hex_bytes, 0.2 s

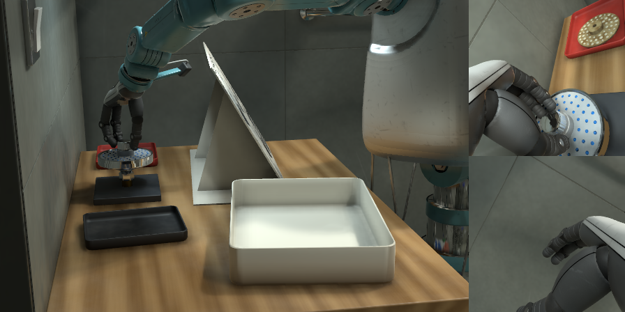R 369 415 1939, -36 84 41, -21 -50 84, 70, tips 15 4 125, 21 89 125, 4 90 125. L -224 357 1448, 1 100 0, 74 -1 -67, 34, tips 14 -22 124, 22 -72 125, 4 -71 125. Base. Camera 465, -1 26 97, 100 2 0

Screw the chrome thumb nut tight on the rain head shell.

8008008008008008004608008008008008008008008008007FE8027F98078004A0A3E800800800800800800800800800800800800
